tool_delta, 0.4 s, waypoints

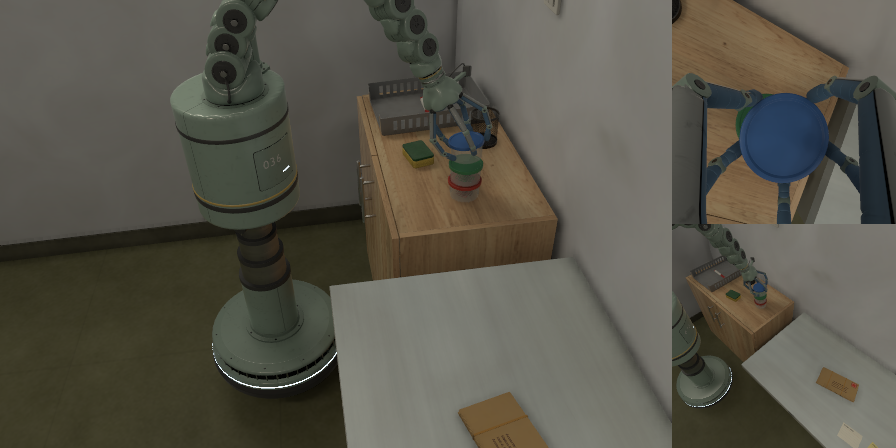R 262 836 1356, 42 91 -5, -37 13 -92, 80, tips 0 -47 191, 47 -15 191, 26 36 191, -27 38 191, -44 -14 191. Camera 1797, -5 62 79, 100 8 0

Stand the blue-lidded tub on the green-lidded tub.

R495491511501500500485t500511498i482503498m495490499r508486497l516502498
